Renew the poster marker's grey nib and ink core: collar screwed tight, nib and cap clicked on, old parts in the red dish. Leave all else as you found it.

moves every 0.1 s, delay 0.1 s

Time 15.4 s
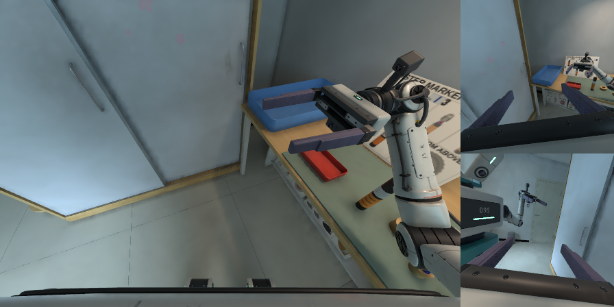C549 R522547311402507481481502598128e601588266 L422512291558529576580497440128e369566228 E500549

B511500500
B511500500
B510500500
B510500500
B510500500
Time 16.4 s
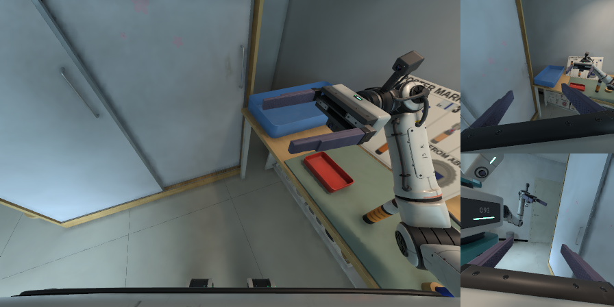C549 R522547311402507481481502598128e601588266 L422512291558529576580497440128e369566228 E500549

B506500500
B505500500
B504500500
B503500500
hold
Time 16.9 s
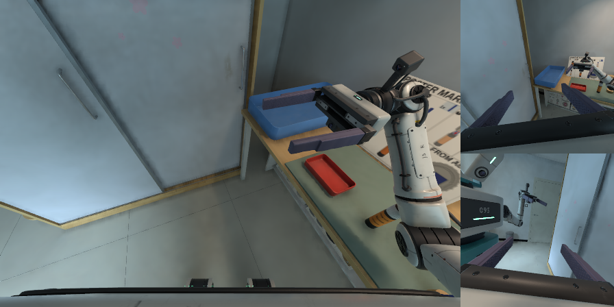C549 R522547311402507481481502598128e601588266 L422512291558529576580497440128e369566228 E500549

hold
B501500500
hold
hold
B501500500
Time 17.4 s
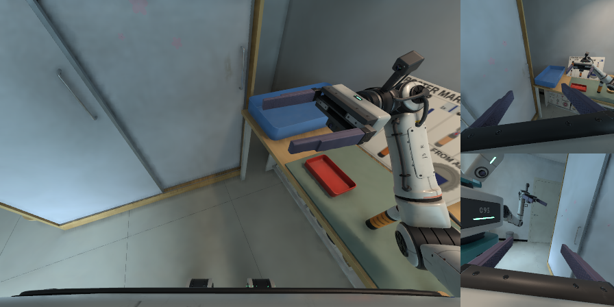C549 R522547311402507481481502598128e601588266 L422512291558529576580497440128e369566227 E500549

hold
B502500500
B503500500
hold
B503500500
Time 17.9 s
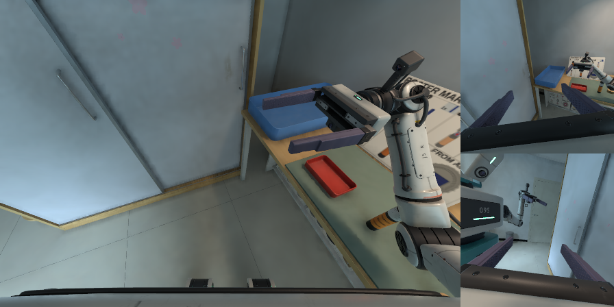C549 R522547311402507481481502598128e601588266 L422512291558529576580498440128e369566228 E500549

B503500500
B504500500
B504500499
B504500499
B504500500
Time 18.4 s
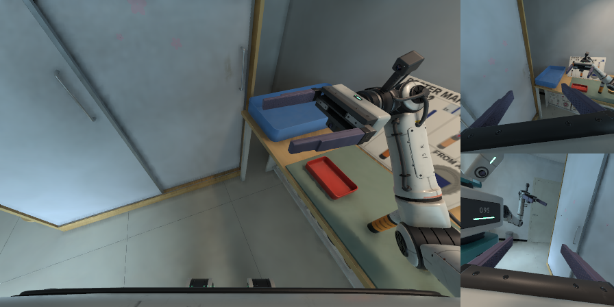C549 R522547311402507481481502598128e601588266 L422512291558529576580497440128e369566228 E500549

B504500501
B505500500
B505500500
B505500500
B505500500
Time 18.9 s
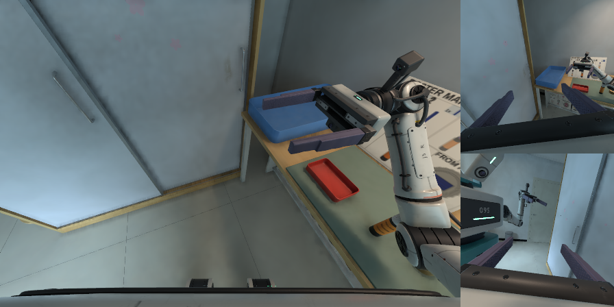C549 R522547311402507481481502598128e601588266 L422512291558529576580497440128e369566228 E500549

B505500500
B505500500
B505500500
B506500500
B506500500
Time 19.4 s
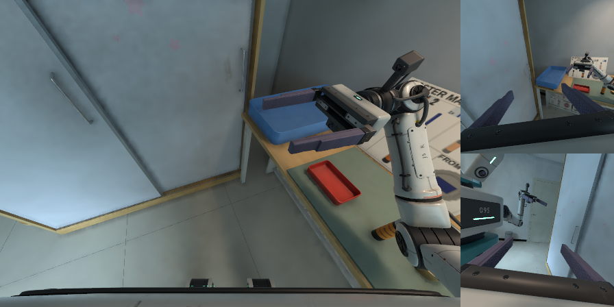C549 R522547311402507481481502598128e601588266 L422512291558529576580497440128e369566228 E500549

B506500500
B505500500
B505500500
B505500500
B505500500
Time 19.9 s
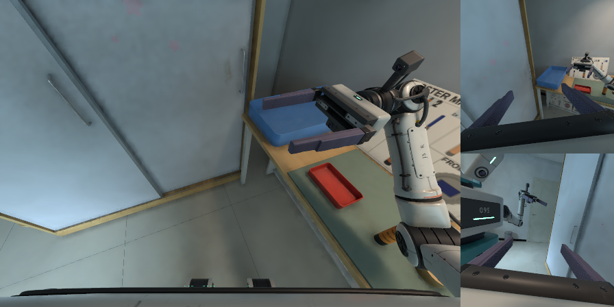C549 R522547311402507481481502598128e601588266 L422512291558529576580497440128e369566228 E500549

B505500499
B505500499
B505500500
B504500501
B504500500
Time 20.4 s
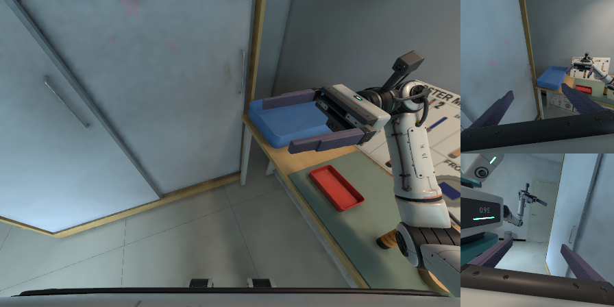C549 R522547311402507481481502598128e601588266 L422512291558529576580497440128e369566228 E500549

B504500500
B504500500
B503500500
B503500500
B503500500
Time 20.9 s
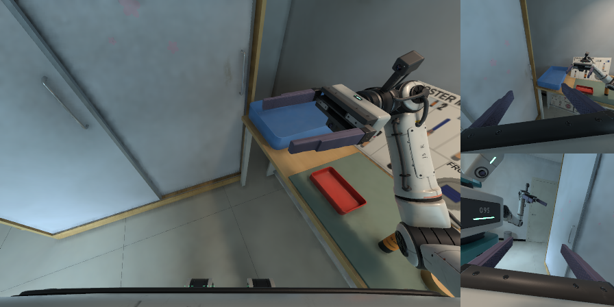C549 R522547311402507481481502598128e601588266 L422512291558529576580497440128e369566227 E500549

B503500500
hold
B502500500
hold
hold
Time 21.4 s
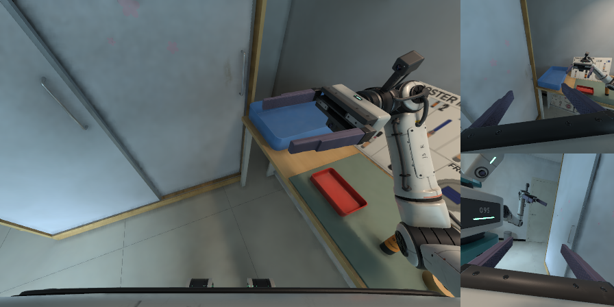C549 R522547311402507481481502598128e601588266 L422512291558529576580498440128e369566228 E500549

hold
hold
B502500500
B505500500
B505500500
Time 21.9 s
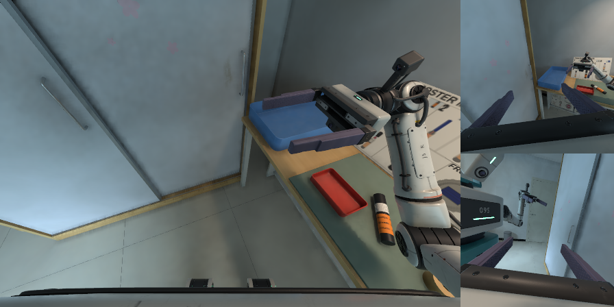C549 R522547311402507481481502598128e601588266 L422512291558529576580498440128e369566228 E500549

B502500498
B500500492
B500500483
B500500474
L501500501 B500500466
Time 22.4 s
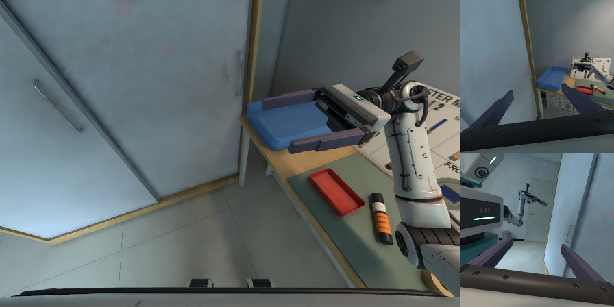C549 R522547311402507481481502598128e601588266 L422512291558529576580498440128e369566228 E500549

R501500500 B500500458
R501500500 L501500501 B500500450
R501500500 B500500443
B500500437
B500500432
